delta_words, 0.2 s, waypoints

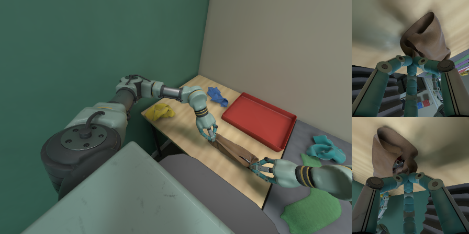R 335 531 150, -40 84 38, -61 6 -79, 2, tips 0 -13 144, 7 0 147, -6 -1 147. L 180 530 295, 40 83 -39, 75 -6 65, 2, tips 0 14 144, 8 0 147, -6 0 147. Base. Camera 590, 0 77 64, 100 0 0

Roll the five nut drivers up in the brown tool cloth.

R right 3 up 1 away 2 tipnear 4 cw 9 tipleft 5 open 1t500505497i484495491m515496491 L right 2 up 1 away 3 tipnear 4 ccw 9 tipleft 4 open 1t500495498i485504492m516506491 B500500500
